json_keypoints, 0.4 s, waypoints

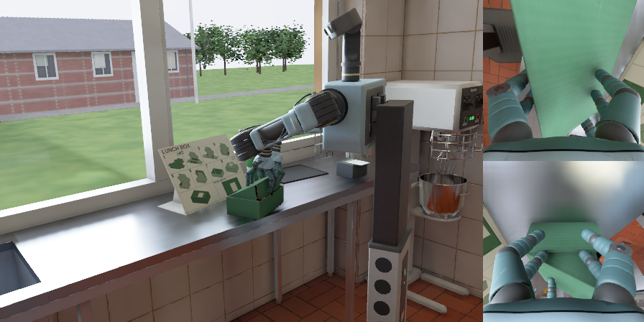R 448 -134 1012, -1 36 -93, -100 -2 0, 52, tips 18 -34 131, 19 34 131, -19 34 131, -19 -33 131. L 421 -6 1029, 14 0 -99, 99 2 14, 86, tips 18 53 130, 19 -49 131, -19 -49 132, -19 54 131. Base. Camera -392 1504 1553, 50 -83 -24, -86 -51 -4
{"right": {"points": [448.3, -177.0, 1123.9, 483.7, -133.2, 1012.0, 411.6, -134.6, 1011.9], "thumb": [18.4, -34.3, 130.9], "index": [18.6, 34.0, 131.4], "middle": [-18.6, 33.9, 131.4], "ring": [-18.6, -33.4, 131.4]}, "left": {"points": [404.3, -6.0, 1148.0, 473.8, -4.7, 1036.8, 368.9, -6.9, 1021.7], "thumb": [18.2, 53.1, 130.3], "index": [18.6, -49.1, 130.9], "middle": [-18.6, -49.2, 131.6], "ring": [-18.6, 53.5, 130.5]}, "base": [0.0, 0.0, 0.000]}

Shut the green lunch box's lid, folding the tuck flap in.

{"right": {"points": [446.5, -176.1, 1114.6, 483.1, -134.0, 1002.5, 411.0, -134.9, 1001.8], "thumb": [18.4, -35.0, 131.1], "index": [18.6, 33.6, 131.4], "middle": [-18.6, 38.9, 131.4], "ring": [-18.6, -36.4, 131.4]}, "left": {"points": [411.5, -6.0, 1145.2, 456.4, -5.4, 1025.6, 368.4, -7.3, 1024.9], "thumb": [18.2, 44.0, 131.3], "index": [18.6, -39.1, 131.9], "middle": [-18.6, -41.5, 131.6], "ring": [-18.6, 42.5, 132.5]}, "base": [0.1, 0.2, -0.001]}
